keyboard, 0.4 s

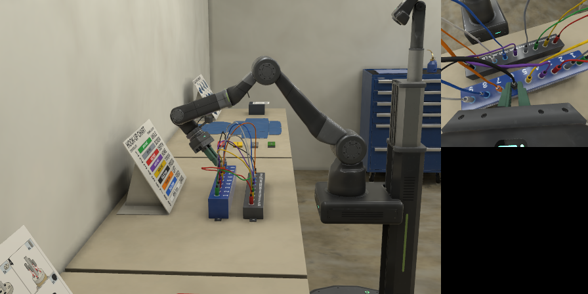R -26 552 1917, 60 77 -23, -35 0 -94, 12. Base. Camera 1487, -1 25 97, 100 2 0

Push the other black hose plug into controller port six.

> d9 f3 s3 x12
